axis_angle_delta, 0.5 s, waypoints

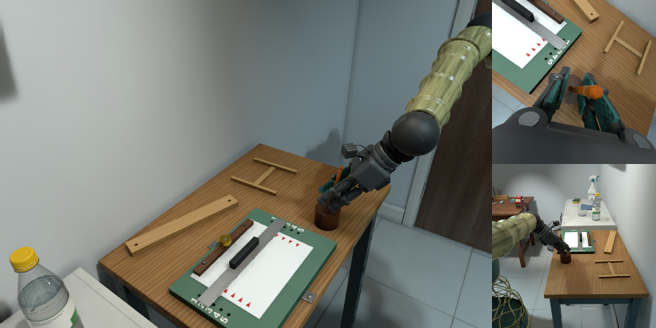R 598 17 860, 57 26 -78, 42 -91 1, 26. Base. Camera 308 639 1375, 56 -63 -53, -76 -64 -4

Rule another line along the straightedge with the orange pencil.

position: -0.1 0.0 -0.1; rotation: 0.32 0.11 0.94 0.1; gripper: 0.2
base: 0.0 0.0 0.0
